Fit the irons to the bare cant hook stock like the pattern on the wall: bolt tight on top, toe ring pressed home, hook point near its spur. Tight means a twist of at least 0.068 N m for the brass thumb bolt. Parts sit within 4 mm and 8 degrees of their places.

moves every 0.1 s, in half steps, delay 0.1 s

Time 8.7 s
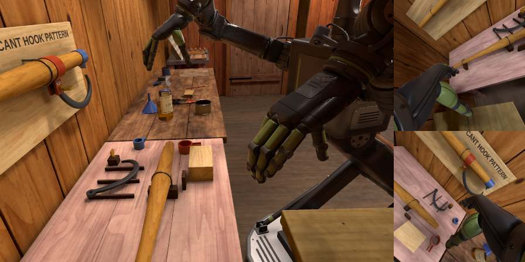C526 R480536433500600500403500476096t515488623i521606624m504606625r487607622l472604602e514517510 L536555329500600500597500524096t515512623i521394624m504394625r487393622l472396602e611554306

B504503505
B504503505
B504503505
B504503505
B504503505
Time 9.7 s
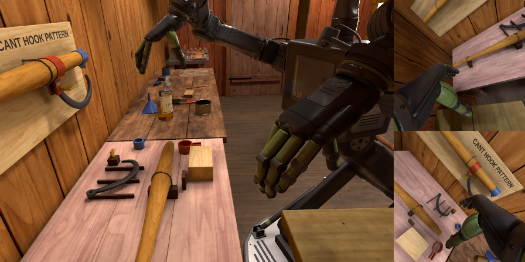C526 R477536423500600500404500472096t515488623i521606624m504606625r487607622l472604602e508517502 L537555322500600500596500528096t515512623i521394624m504394625r487393622l472396602e613554302

B504503505
B504503505
B504503505
L501498502 B504503504
B503502504
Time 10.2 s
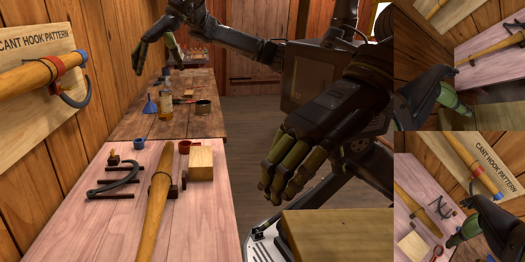C526 R475536419500600500405500470096t515488623i521606624m504606625r487607622l472604602e505517498 L538555318500600500595500530096t515512623i521394624m504394625r487393622l472396602e614554300

B503502504
B503502504
B503502503
B502502503
B502502503
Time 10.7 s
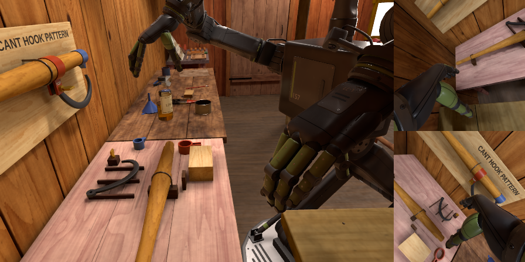C526 R474536415500600500405500469096t515488623i521606624m504606625r487607622l472604602e504517495 L538555316500600500595500531096t515512623i521394624m504394625r487393622l472396602e614554298

B502502503
B502501502
B502501502
hold
B501501501
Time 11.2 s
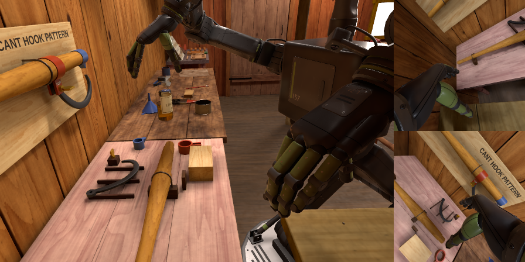C526 R474536413500600500405500468096t515488623i521606624m504606625r487607622l472604602e502517493 L538555314500600500595500532096t515512623i521394624m504394625r487393622l472396602e615554297

hold
hold
hold
B501500501
hold
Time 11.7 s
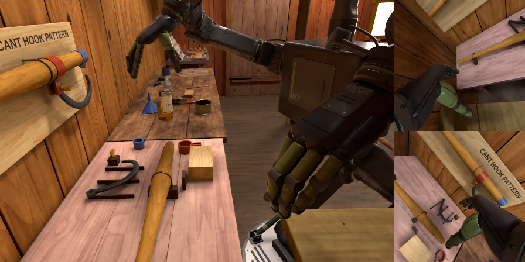C526 R474536413500600500405500468096t515488623i521606624m504606625r487607622l472604602e502517493 L539555314500600500595500532096t515512623i521394624m504394625r487393622l472396602e615554297

hold
hold
hold
R508510522497486503500t500510501i500490501m500489500r500489500l500492504
R514526541495474507500t500512501i500488501m500488500r500488500l500491505
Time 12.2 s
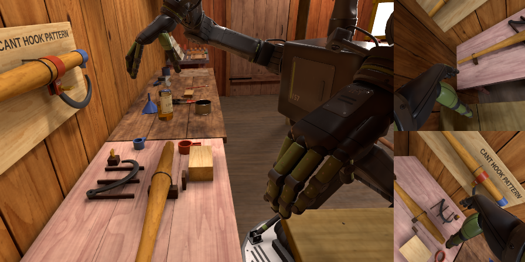C526 R474537414499600499407499463096t515490624i521603625m504604625r488605622l472603603e502518495 L539555313500600500595500532096t515512623i521394624m504394625r487393622l472396602e615554297

R517546554494474508500t500512501i500486501m500488500r500489500
R521560558495478507500t500512500i500489500m500488500r500489500l501493503
R521570558497482505500t500511501i500495501m500497500r500493500l501494502
R520572557497484503500t500504500i500498500m500496500r500497500l500498501
R520572554497484503500t500509500i500496500m500498500r500497500l500496501
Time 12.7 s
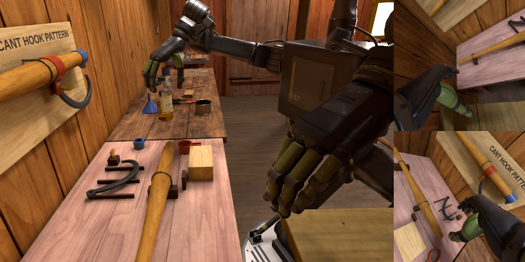C526 R479554429494600494417492446066t515508625i521588626m504590625r488589622l473591608e507532518 L538555314500600500595500532096t515512623i521394624m504394625r487393622l472396602e615554297

R520574554497486503500t501522497i500488499m500492499
R517576551497486503500t500502500i500500499m500498500
R517578548498486504500t500493500i500502500m500499500
R516578547498486504500
R515580542497486503500
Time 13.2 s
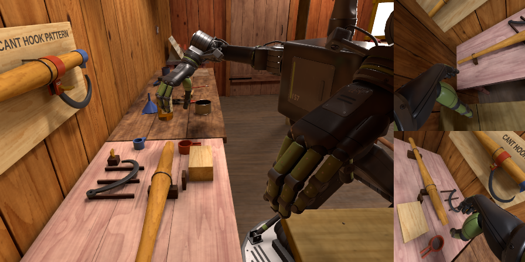C526 R483575442491599491425487435060t515510625i521585626m504586625r488586622l473588609e520544537 L538555314500600500595500532096t515512623i521394624m504394625r487393622l472396602e615554297

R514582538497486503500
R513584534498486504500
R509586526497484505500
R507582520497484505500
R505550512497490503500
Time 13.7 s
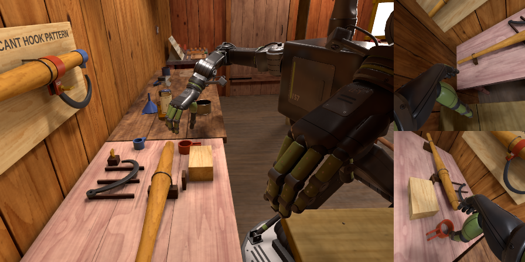C526 R486599450489598487436483425063t515508625i521585626m504586625r488586622l473588609e533550547 L539554314500600500595500532096t515512623i521394624m504394625r487393622l472396602e615554297

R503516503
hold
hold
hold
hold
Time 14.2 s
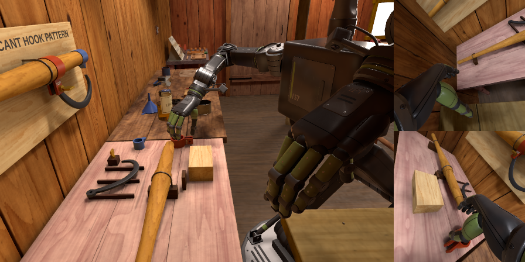C526 R486601450489598486437482424063t515508625i521585626m504586625r488586622l473588609e534550547 L539554314500600499595500532096t515512623i521394624m504394625r487393622l472396602e615554297

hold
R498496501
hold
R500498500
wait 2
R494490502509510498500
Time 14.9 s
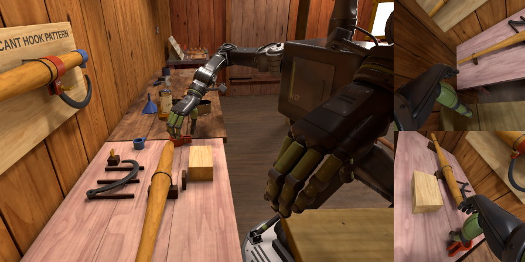C526 R486601450489598486437482424063t515508625i521585626m504586625r488586622l473588609e533550547 L539554314500600499595500532096t515512623i521394624m504394625r487393622l472396602e615554297

R490482503516522497500
R490484503517528499500e465494477
R491492505520530499500e460498471
R490494503520530499500e453500461
R490496503519530497500e454502458
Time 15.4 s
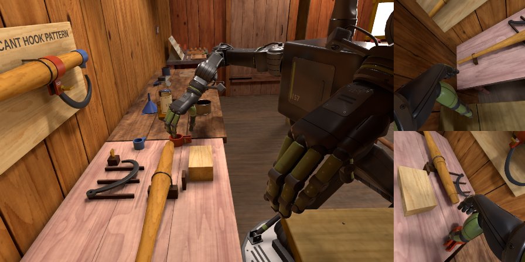C526 R484598452490599503421494439063t515508625i521585626m504586625r488586622l473588609e524550540 L539554314500600499595500532096t515512623i521394624m504394625r487393622l472396602e615554297

R490496503520530496500
R490496503521530497500
R488498505520530499500
R487498506520530499500
R488498508521530497500
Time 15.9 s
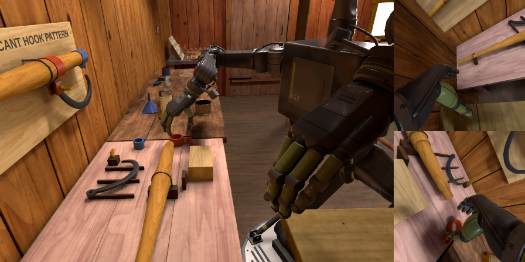C526 R481597454496597524407505464063t515508625i521585626m504586625r488586622l473588609e511550527 L539555314500600499595500532096t515512623i521394624m504394625r487393622l472396602e614555297

R488500508520530496500
R488502508519530497500
R488502508520530499500e471486451
R488502508521530497500e473478450
R485500507520530496500e476476450
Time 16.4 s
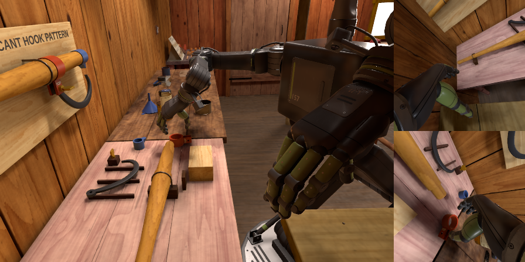C526 R477598456509591541401512494063t515508625i521585626m504586625r488586622l473588609e503547513 L538555314500600500595500532096t515512623i521394624m504394625r487393622l472396602e614555297

R487502506519530497500e478478453
R488504508520530499500e483478452
R489504509520530499500e484480450
R489504509519528497500e487472451
R490504506519528497500e489464447
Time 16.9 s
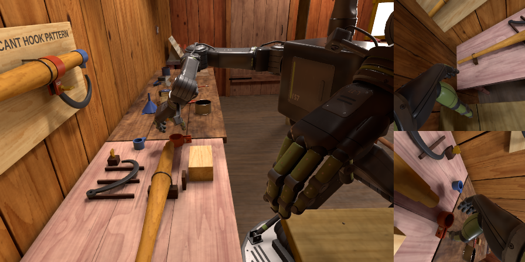C526 R475599458525581553404513525063t515508625i521585626m504586625r488586622l473588609e498541500 L538555314500600500595500532096t515512623i521394624m504394625r487393622l472396602e615554297

R490504506520530499500e490466442
R491506508520530496500e492476441
R492508506520530496500e495482441
R492506506520530499500e497484437
R494508505520530499500e501486439
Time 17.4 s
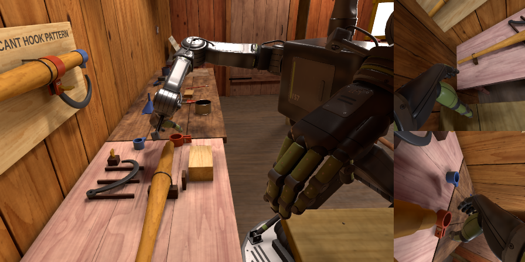C526 R472601460544569558416508554063t515508625i521585626m504586625r488586622l473588609e496534484 L538555314500600500595500532096t515512623i521394624m504394625r487393622l472396602e615554297

R495508504519528497500e502490435
R497508505517526499500e503496439
R498502504510516499500e502502462
hold
R501500502500500500500
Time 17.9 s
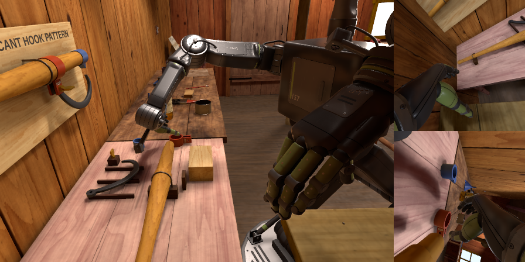C526 R472602460557560556430501571063t515508625i521585626m504586625r488586622l473588609e497533472 L538555314500600500595500532096t515512623i521394624m504394625r487393622l472396602e614554297

hold
hold
hold
hold
R501498504
R502498506
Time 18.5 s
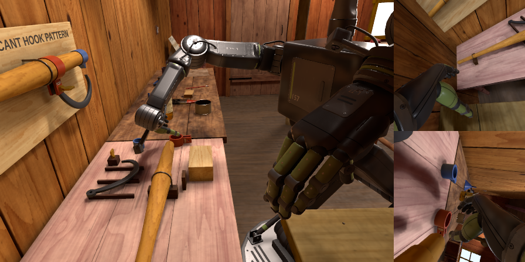C526 R472602460557560556430500571063t515508625i521585626m504586625r488586622l473588609e497533472 L538555314500600500595500532096t515512623i521394624m504394625r487393622l472396602e615554297

hold
hold
hold
R511520509
R517538517
R516538518
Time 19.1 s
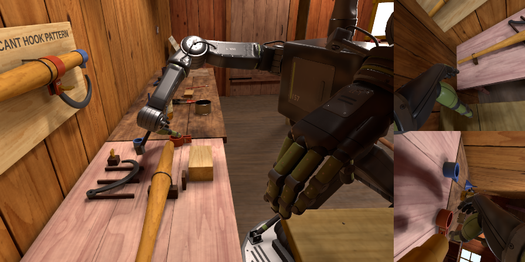C526 R474607462557560556430500571063t515508625i521585626m504586625r488586622l473588609e496535473 L538555314500600500595500532096t515512623i521394624m504394625r487393622l472396602e615554297

R510530512
R511526509
R509524511
R505514506
R503504503
